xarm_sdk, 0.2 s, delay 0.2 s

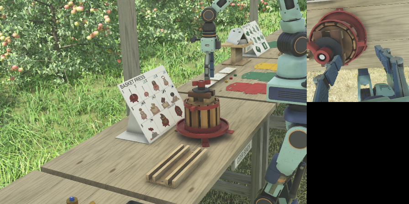R 366 148 1063, 1 0 -100, 20 -98 0, 84. Base. Camera -308 1741 1509, 50 -81 -31, -86 -51 -6
arm.set_servo_cartesian([366.3, 147.9, 1062.6, -179.8, -0.6, 11.5])
arm.set_gripper_position(516)
base.move(0.0, 0.0, 0.0)

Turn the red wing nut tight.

arm.set_servo_cartesian([325.9, 175.1, 1062.1, -179.9, -0.4, 11.7])
arm.set_gripper_position(517)
base.move(-0.1, 0.1, 0.0)
